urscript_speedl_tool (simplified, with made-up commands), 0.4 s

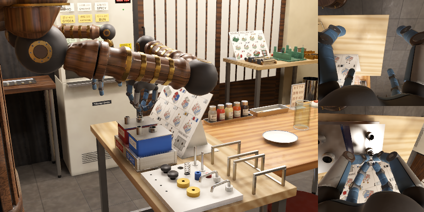R -87 453 1508, -12 95 27, 36 -21 91, 18, tips 0 -19 178, 19 0 178, 0 19 179, -19 0 179. L -255 445 1819, 1 100 -1, -93 1 36, 176, tips 0 98 179, 97 0 179, 0 -98 179, -98 0 179. Base. Camera 639, -1 29 96, 100 2 0

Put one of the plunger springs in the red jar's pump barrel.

right: speedl(in_tool([0.003, 0.003, 0.006, 0.18, -0.17, 0.00]), a=5)
right: rq_move(251)
right: set_thumb([0.000, 0.000, 0.000])
right: set_index([0.000, 0.000, 0.000])
right: set_middle([0.000, 0.000, 0.000])
right: set_ring([0.000, 0.000, 0.000])
left: speedl(in_tool([0.000, 0.000, 0.000, 0.00, 0.00, 0.00]), a=5)
left: rq_move(25)
left: set_thumb([0.000, 0.000, 0.000])
left: set_index([0.000, 0.000, 0.000])
left: set_middle([0.000, 0.000, 0.000])
left: set_ring([0.000, 0.000, 0.000])
set_base([0.000, 0.000, 0.000])
